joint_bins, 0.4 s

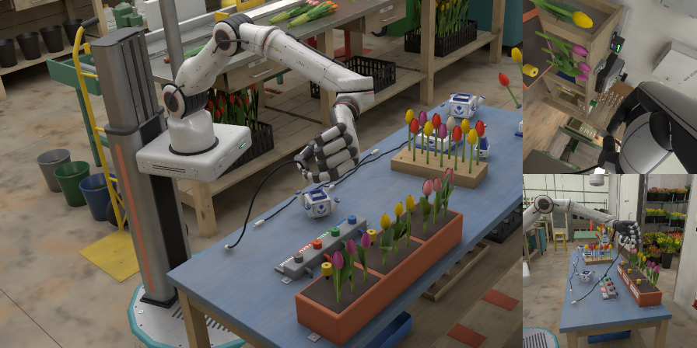R joints 17 43 66 -106 81 1, 670 -464 343, -57 -77 -28, 81 -59 -2, 0, tips 25 53 154, 26 78 157, 9 64 89, -15 61 79, -31 59 72. Torso joints 517. Base. Camera 1178 -1551 997, -43 77 -47, 89 44 -11

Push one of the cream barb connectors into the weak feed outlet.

144 132 104 137 108 113 0 128 128 128 128 128 128 128 128 128 128 128 128 128 128 128 128 128 128 128
